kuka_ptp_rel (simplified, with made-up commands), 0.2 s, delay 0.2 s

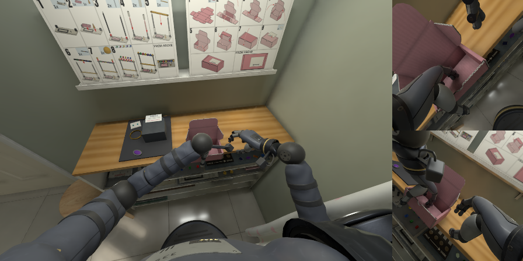R joints -13 24 14 132 51 -65 -11, 439 -241 925, 30 27 -92, 87 33 38, 42, tips 15 19 124, 24 75 125, 6 76 126, -10 40 66, -21 39 59. L joints 39 0 -64 96 13 -98 52, 446 -92 846, -16 9 -98, -96 22 18, 83, tips 15 2 124, 24 -96 125, 7 -96 125, -10 -40 66, -22 -39 60. Torso joints 713. Base. Head -9 49. Camera 126 -12 1422, 65 -10 -75, -15 -99 0

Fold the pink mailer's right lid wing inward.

R: PTP_REL {A1 -0.05, A2 0.03, A3 0.08, A4 0.10, A5 0.05, A6 -0.03, A7 0.03}
R: GRIP(41.5)
L: PTP_REL {A1 -0.02, A2 0.01, A3 -0.02, A4 0.10, A5 -0.03, A6 -0.06, A7 0.03}
L: GRIP(82.2)
SET_base({forward 3.7, left 0.0, turn_left 0.00})
